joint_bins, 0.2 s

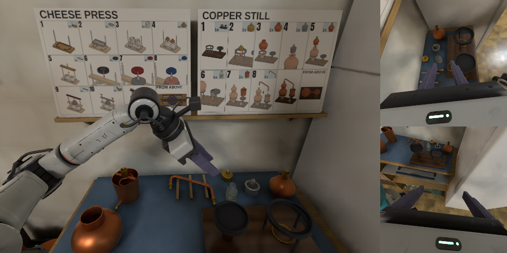R joints -9 59 61 137 -71 103 -5, 316 -322 1131, 51 46 -73, 67 -74 0, 128. L joints 43 61 -22 123 -104 84 3, 494 246 1070, 53 -34 -78, -65 -75 -11, 44. Torso joints 389. Base. Head 37 26. Camera 143 55 1389, 71 54 -44, 60 -80 0

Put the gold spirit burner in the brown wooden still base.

128 128 128 128 128 128 128 255 139 122 121 126 119 139 144 87 128 128 128 128 128 128
